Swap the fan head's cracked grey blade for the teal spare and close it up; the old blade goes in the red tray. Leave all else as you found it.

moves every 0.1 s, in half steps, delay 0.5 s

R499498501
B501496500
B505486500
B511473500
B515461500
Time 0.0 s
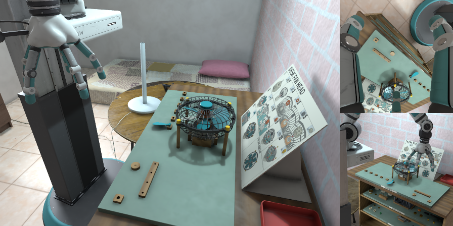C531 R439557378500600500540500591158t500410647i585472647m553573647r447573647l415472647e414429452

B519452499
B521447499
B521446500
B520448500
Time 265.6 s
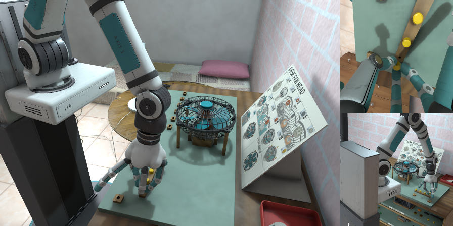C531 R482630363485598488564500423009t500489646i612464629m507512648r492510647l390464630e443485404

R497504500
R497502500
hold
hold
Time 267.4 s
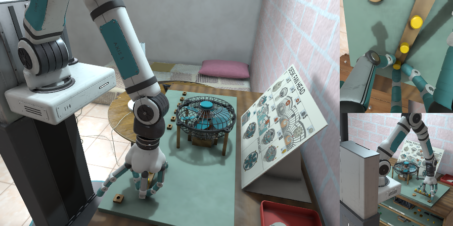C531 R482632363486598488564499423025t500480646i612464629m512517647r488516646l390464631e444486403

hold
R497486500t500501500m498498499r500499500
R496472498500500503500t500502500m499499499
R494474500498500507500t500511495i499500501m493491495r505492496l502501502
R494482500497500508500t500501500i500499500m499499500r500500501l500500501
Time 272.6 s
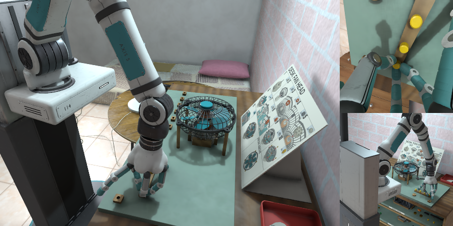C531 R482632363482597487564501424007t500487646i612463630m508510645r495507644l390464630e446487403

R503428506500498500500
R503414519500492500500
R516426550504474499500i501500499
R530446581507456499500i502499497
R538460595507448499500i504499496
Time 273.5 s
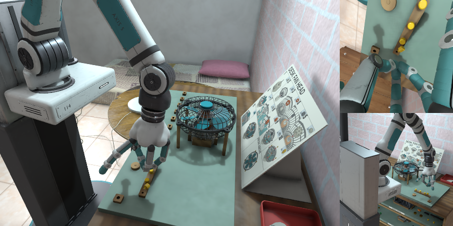C531 R487613374486598486578502437000t500495641i610464632m507502642r497503640l390464630e434477415

R537468601503442497500i501500498
R537468601502442496500
R537468601500444497500
R539468603500444497500i504499496
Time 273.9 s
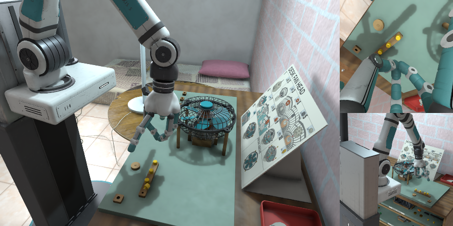C531 R496606396494599485597502476000t500495641i614463628m507502642r497503640l390464630e429473426

R540470601497444497500
R539468600497444497500i504499496
R537474598496444498500i501500498
R535502592494448497500
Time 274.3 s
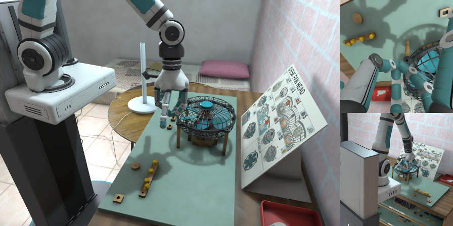C531 R505599419503599484598500520000t500495641i612464630m507502642r497503640l390464630e425472433

R530532578494456497500
R517546546499474499500i503499496
R503546516501490499500
R497528500
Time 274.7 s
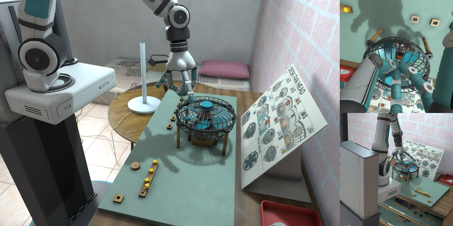C531 R514593442511598484580500560000t500495641i615463627m507502642r497503640l390464630e425472438

hold
R499498499
hold
hold
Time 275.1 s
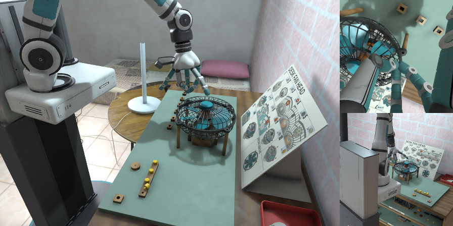C531 R519601454516597484565502576000t500495641i612464630m507502642r497503640l390464630e433475443

hold
R497496497
hold
hold
hold
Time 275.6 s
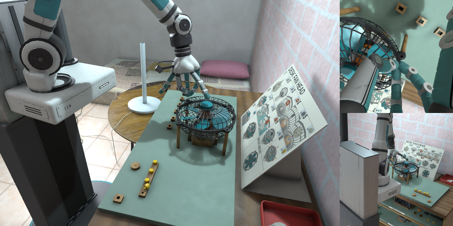C531 R519603454516597485565501576000t500495641i612464630m507502642r497503640l390464630e434475443

R496472496500502500500t500498500i502499498m504510504r494510505l498499500
R495448488500506500500t500485506m506512505r491513507
R482446462503520500500t500485505r491513506l499500500
R468458432506536503500i501500499m502507502
R462484413507546502500t500496501r498503501l499500499
R461510406507552502500
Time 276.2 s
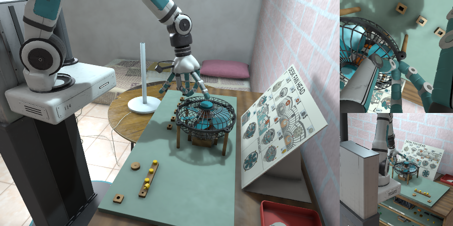C531 R519602453516598485566501575000t500494641i612464630m508502642r497503640l390464630e432475442

R460524404504554504500t500501500
R460524404503554503500t500501500
R458524403503552503500t500501500m499501500r501499500
R458522403500552503500
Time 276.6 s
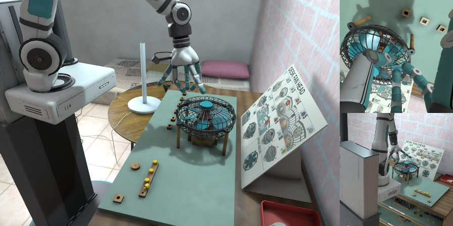C531 R514592443513598485579499561023t500480646i613464629m512514646r488516647l388464630e424472437

R458524403500554503500
R458524406500554503500
R460524404497552503500
R458522403496552504500
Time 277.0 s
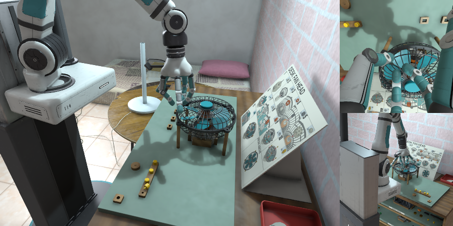C531 R506597422504599486597499524023t500480646i612464630m512515646r488516647l389464631e423471432

R458522403496552504500
R458524406494552503500
R458528406491552502500
R461534409491550502500
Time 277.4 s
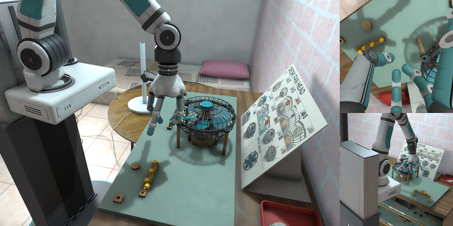C531 R496603400496599486599502483022t500481646i612464630m511516646r489515647l389464631e426472427

R468552426493540504500
R477568445494530503500
R487564471496516501500
R495548491
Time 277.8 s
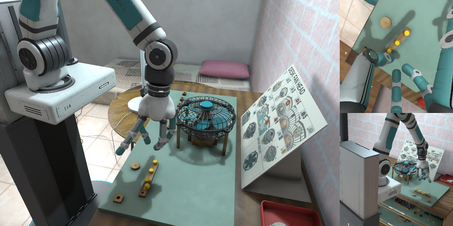C531 R487608379488598487584503445022t500481646i612464630m511516646r489515647l389464631e431475418

R497524500
hold
R497498500500500500500
hold
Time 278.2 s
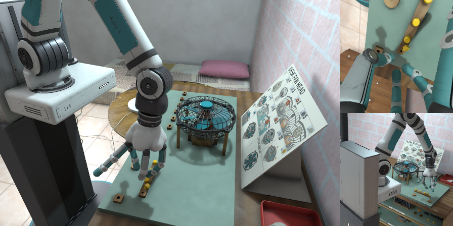C531 R481621364482598487565502424022t500481646i612464630m511516646r489515647l389464631e439482408

R500500500501498499500
R501498501504488496500
R503494503510476493500
R504492504513466491500
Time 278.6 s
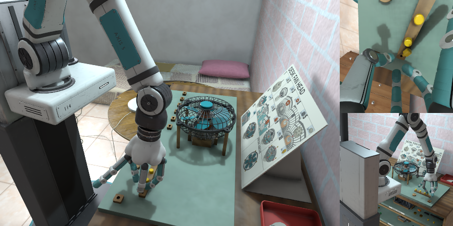C531 R481626364482597486564501424022t500481646i612464630m511516646r489515647l389464631e441483406

R504494504515462489500
R504494504515462489500
R506494503512462489500
R504494504509466489500
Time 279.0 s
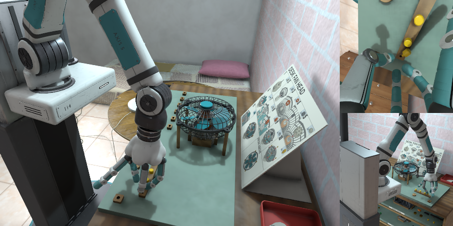C531 R481626364484598488569502428022t500481646i612464630m511516646r489515647l389464631e440483406

R503494503508474490500
R501496501506486495500
hold
hold
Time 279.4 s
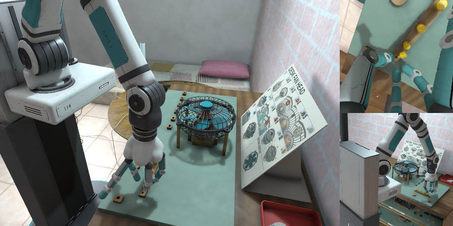C531 R483625365494600496587503451022t500481646i612464630m511516646r489515647l389464631e437481406

hold
hold
hold
R499500501
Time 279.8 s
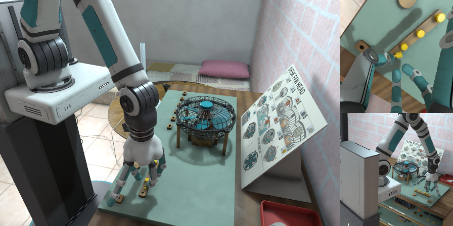C531 R484624366500600500594500465022t500481646i612464630m511516646r489515647l389464631e436481405

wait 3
Rt500475500i504498495m508510499r493509499l498499498
Rt500475501l510503508
Rt500473500m509511500r492510500l512504510
Rt500484500i505498495m511514502r490513501l524508516
Rm511515501r490514501l525508514
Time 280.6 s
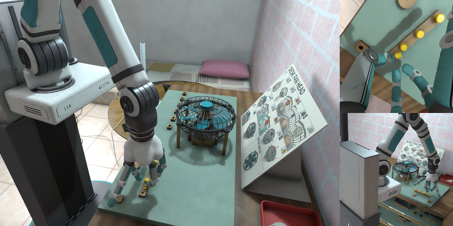C531 R484624366500600500594500465022t500481646i612464630m511516646r489515647l389464631e436481405

Ri504499496m511515500r489515500l526508512
Ri500500499m507510500r492512500l527509509
Rl528509506
Ri497501502l528509504
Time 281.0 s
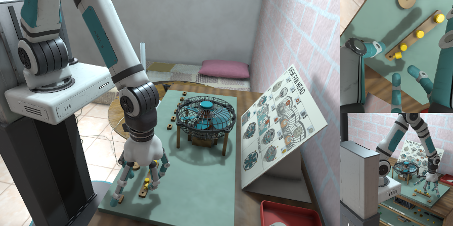C531 R484624366500600500594500465062t500450647i613463629m521528646r481527646l401468640e436481405

Ri497501502l528509501
Rl528509498
Rl527509495
Rl526509493
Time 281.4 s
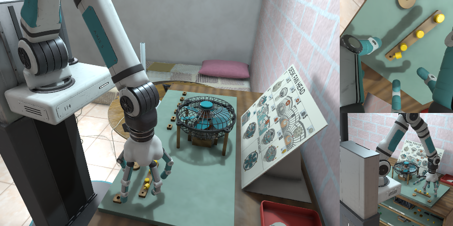C531 R484624366500600500594500465089t500447647i614463627m531542647r470542647l434478654e436481405

Rl525508490
Rl524508488
Rl523507486
Rl521507484
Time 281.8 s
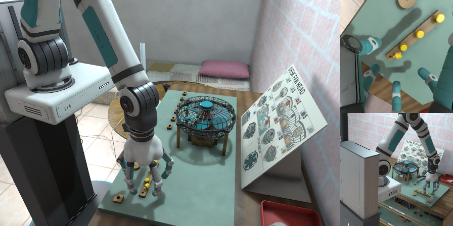C531 R484624366500600500594500465090t500447647i610464630m531543647r469543647l467489654e436481405

Rl520506482
Rl516505482
Rl511503485
Rl506502488
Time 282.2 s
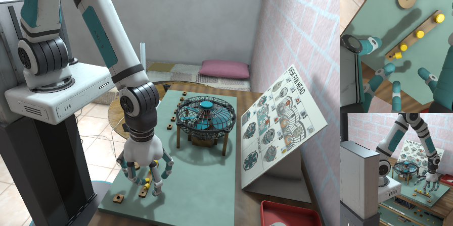C531 R484624366500600500594500465090t500446647i610464630m531543647r469543647l497499641e436481405

Rl503501490
Rl502501491
Rl501501491
Rl500500491
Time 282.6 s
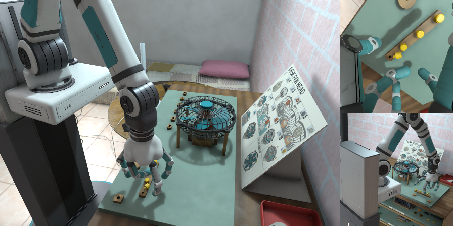C531 R484624366500600500594500465090t500446647i610464630m531543647r469543647l518506620e436481405

Rl500500492
Rl499500492
Rt500505500m498497500r502497500l499500492
Rt500528500m491488502r508488502l499500493
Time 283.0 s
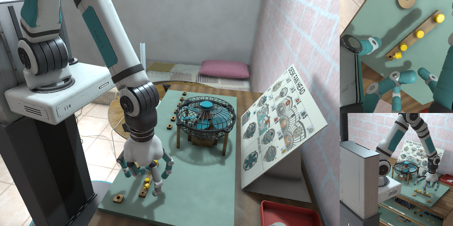C531 R484624366500600500594500465090t500446647i610464630m531543647r469543647l521507608e436481405

Rt500528500r508488502
Rt500521499m491487501r509487501
Rm489486498r510486498
Rm491488498r509488498
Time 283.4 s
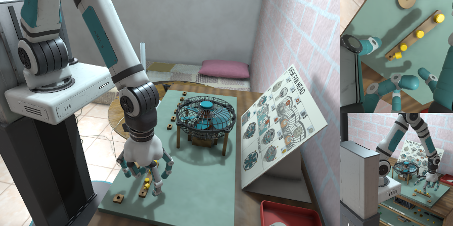C531 R484624366500600500594500465089t500447647i610464630m531542647r469543647l521507597e436481405

hold
hold
hold
hold
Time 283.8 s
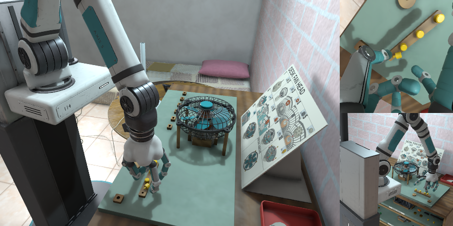C531 R484624366500600500594500465046t500475647i610464630m520528648r480528648l520507593e436481405

R500512506500498500500
R501526510
R502528509
R501524504
R500518503
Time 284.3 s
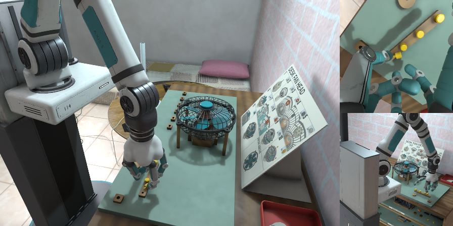C531 R484624366500600500594500465033t500476647i610464630m514520647r486520647l520507593e436481405

R499512501
R497506500
hold
hold
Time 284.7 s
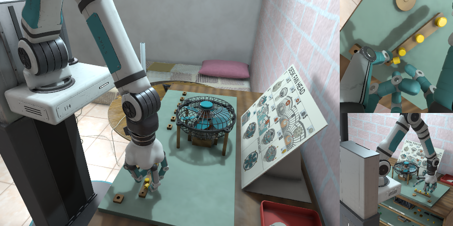C531 R485630368500600500594500466033t500476647i610464630m514520647r486520647l520507593e440484403

Rt500504500m498498500r502498500
hold
Rt500504500
Rt500503500m499498500r501498500
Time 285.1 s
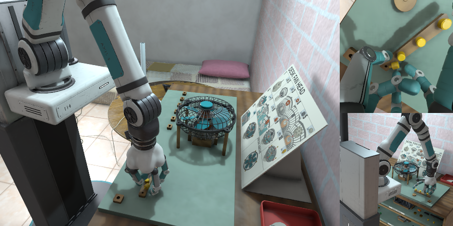C531 R485632368500600500594500466033t500476647i610464630m514520647r486520647l520507593e441485402

Rm499498500r501498500
Rm499497500r501498500
Rm499498500r501498500
Rr501498500
hold
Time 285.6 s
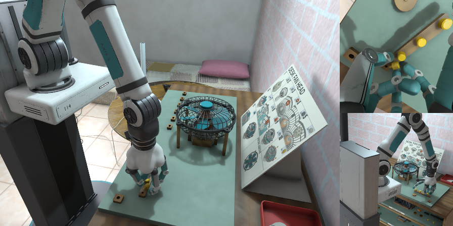C531 R485632368500600500594500466027t500480647i610464630m512518647r487518647l520507593e441484402

hold
Rt500504500m498498500r502498500
hold
Rt500504500m498498500r502498500
Rt500504500m498498500r502498500
Rt500505500m498498500r501498500
Rt500505499m499498500r501498500
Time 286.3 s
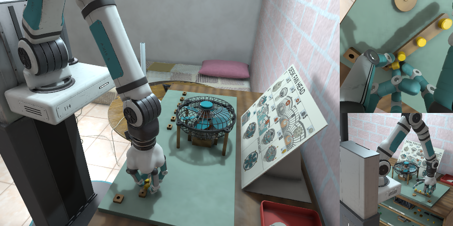C531 R485632368500600500594500466020t500482647i610464630m511515647r489515647l520507593e441484402

R500500500t500507498m499498500r501498500
Rt500509496m499498500
Rt500510495m499498500r501498500
Rt500508495
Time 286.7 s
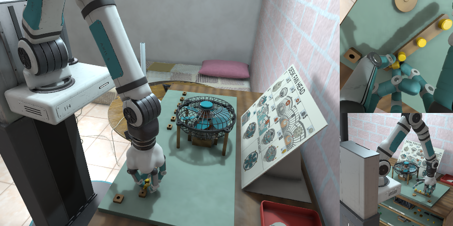C531 R485632368500600500594501466014t500485648i610464630m509512647r491512647l520507593e441484402

Rt500507496m499497500
Rr501497499
R501498499t500507495m498497499
R501488499t500508495
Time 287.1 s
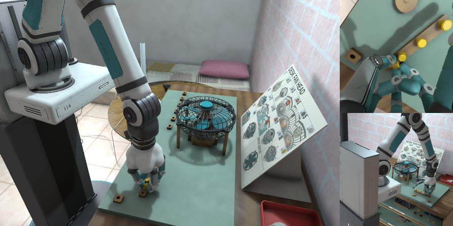C531 R485632368499600500594501466013t500486648i610464630m508512648r492512648l520507593e440484402

R501478499
R500474500t500501501
R499474501t500500501m499498499
R497474500t500500501
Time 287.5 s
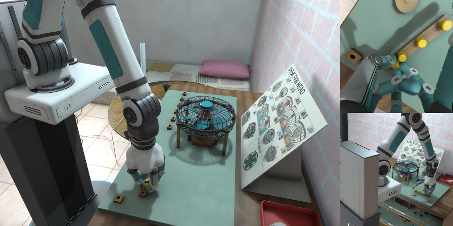C531 R485632368499600500594501466012t500486648i610464630m508511649r491511648l520507593e441484402

R497478500t500501500m499499499r503496498
R497486500
Rt500502499m499499500
hold
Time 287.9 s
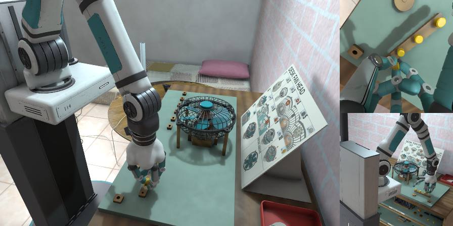C531 R485627368500600500594500466012t500487647i610464630m508510648r490512649l520507593e438482405

hold
R492478491500510500500
R485462481501520499500
R481476476506520492500
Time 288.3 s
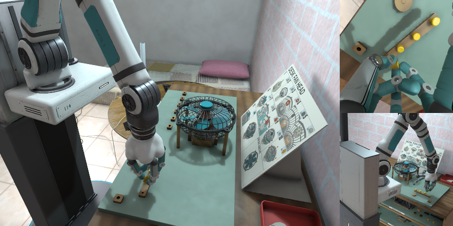C531 R485624368500600500594500466012t500487648i610464630m509510648r491512649l520507593e436481406

R483500478514518485500
R488510484521510478500
R490510492527504473500
R492508497528500472500
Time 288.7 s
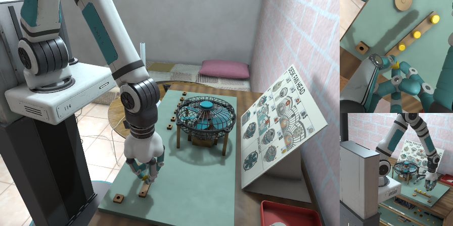C531 R484620366500600501591500459011t500487648i610464630m509510649r491512649l520507593e433479407

R494508497526500472500
R494510497526500472500
R494510497527500470500
R494512497527500467500
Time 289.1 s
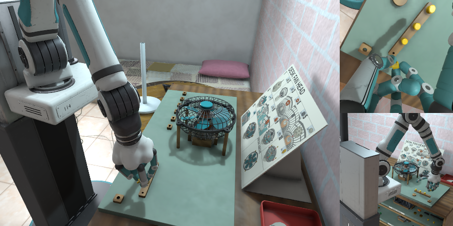C531 R481621363516598515587494451011t500487648i610464630m509509649r491512649l520507593e430480401

R496512496527500467500
R494512497528500469500
R496514498528500469500
R494514500528500469500
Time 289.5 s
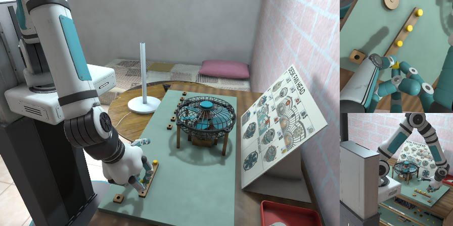C531 R481623363536587534584485448011t500487648i610464630m509509649r491512649l520507593e428485390

R494512500527500470500
R496510498520500477500
R497506500514500485500
R497502503506500492500
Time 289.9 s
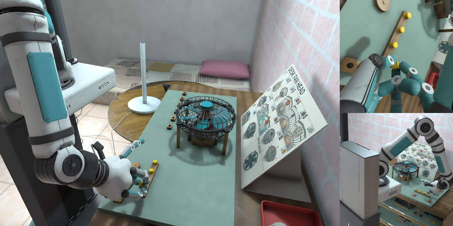C531 R481626362555566551580477444011t500487648i610464630m509509649r491512649l520507593e426495376

hold
R500498503
R500498503500500500500
R500500503
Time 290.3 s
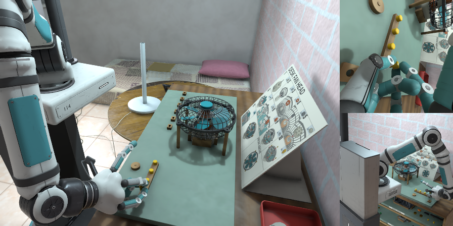C531 R481627362565547560575473440011t500487648i610464630m509509649r491512649l520507593e425506365

R504506504
R507510507
R505512506
R500510503
R499506501
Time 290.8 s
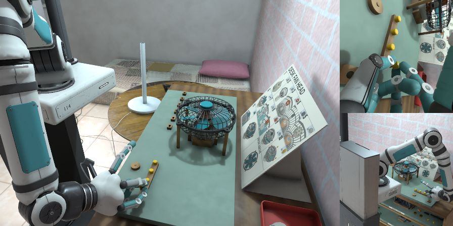C531 R481628362565546560575472440011t500487648i610464630m509509649r491512649l520507593e425507365

R499504501
R499504501
R497504500
R496502501
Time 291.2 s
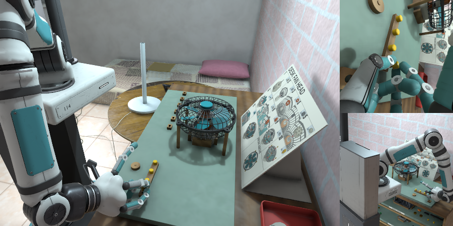C531 R482630363565545560575472440011t500487648i610464630m509509649r491512649l520507593e426509364

R496502501
R496502498
R496502498
R494502500500500500500t500502498
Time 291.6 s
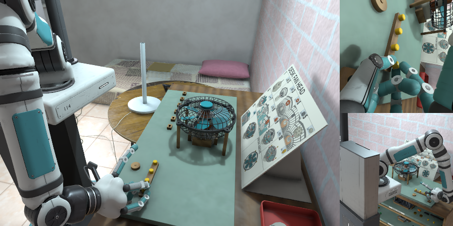C531 R482632363565545560575472440011t500487648i610464630m509509649r491512649l520507593e426510363

R493502498
R494502497t500501498
R494500497m498498499
Rt500500499
